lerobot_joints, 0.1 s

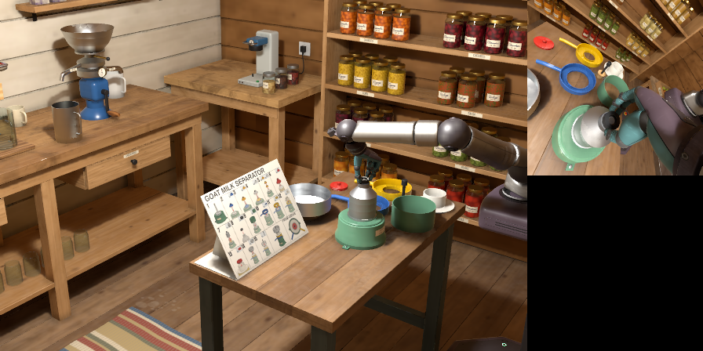R joints -61 64 -64 62 20 96 112, 548 205 240, 0 0 -100, -24 -97 0, 33, tips 15 22 124, 24 70 125, 6 70 126, -10 43 56, -22 41 51. Torso joints 685. Base. Camera -487 2166 1178, 56 -73 -39, -80 -60 0
{"j1.pos": -60.6, "j2.pos": 63.5, "j3.pos": -64.1, "j4.pos": 62.0, "j5.pos": 19.8, "j6.pos": 95.9, "j7.pos": 111.9, "grip.pos": 35, "thumb_x.pos": 15.0, "thumb_y.pos": 21.5, "thumb_z.pos": 124.4, "index_x.pos": 24.1, "index_y.pos": 69.5, "index_z.pos": 125.2, "middle_x.pos": 6.4, "middle_y.pos": 70.1, "middle_z.pos": 125.9, "ring_x.pos": -10.0, "ring_y.pos": 43.3, "ring_z.pos": 55.9, "little_x.pos": -21.7, "little_y.pos": 41.5, "little_z.pos": 51.3, "t1.pos": 684.7, "forward.pos": 0.0, "left.pos": 0.0, "turn_left.pos": 0.0}

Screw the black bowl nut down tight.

{"j1.pos": -61.7, "j2.pos": 62.6, "j3.pos": -63.8, "j4.pos": 63.8, "j5.pos": 18.7, "j6.pos": 93.1, "j7.pos": 108.5, "grip.pos": 44, "thumb_x.pos": 15.0, "thumb_y.pos": 16.1, "thumb_z.pos": 124.3, "index_x.pos": 24.1, "index_y.pos": 75.5, "index_z.pos": 125.2, "middle_x.pos": 6.4, "middle_y.pos": 76.1, "middle_z.pos": 125.8, "ring_x.pos": -10.0, "ring_y.pos": 42.9, "ring_z.pos": 56.8, "little_x.pos": -20.9, "little_y.pos": 40.6, "little_z.pos": 52.0, "t1.pos": 684.7, "forward.pos": -0.1, "left.pos": 0.2, "turn_left.pos": 0.0}
